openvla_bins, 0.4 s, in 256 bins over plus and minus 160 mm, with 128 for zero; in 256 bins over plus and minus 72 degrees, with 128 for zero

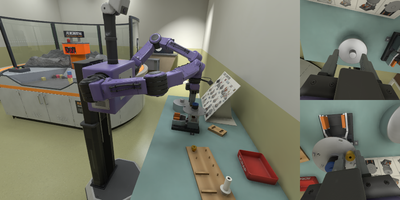R 256 11 884, -1 92 40, 13 -39 91, 29. L 304 -98 1067, -2 92 40, -25 38 -89, 56. Base. Camera 507, 2 -92 -40

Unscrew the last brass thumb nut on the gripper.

128 128 128 126 207 162 78 128 128 128 128 128 128 153 128 128 128
